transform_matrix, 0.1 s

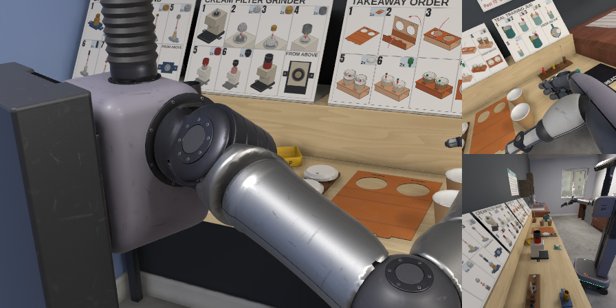R 475 -251 290, 30 88 -38, 93 -36 -10, 81, tips 13 -10 103, 18 89 104, 3 90 105, -11 90 102. Base. Camera -324 -698 603, 56 75 -35, 79 -62 -5
matrix: 0.228 0.928 0.296 0.475 0.323 -0.359 0.876 -0.251 0.919 -0.104 -0.381 0.290; gripper: 0.081; thumb: 0.013 -0.010 0.103; index: 0.018 0.089 0.104; middle: 0.003 0.090 0.105; ring: -0.011 0.090 0.102
base: 0.000 0.000 0.000

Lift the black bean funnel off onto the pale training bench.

matrix: 0.228 0.928 0.296 0.474 0.324 -0.359 0.875 -0.251 0.918 -0.104 -0.383 0.319
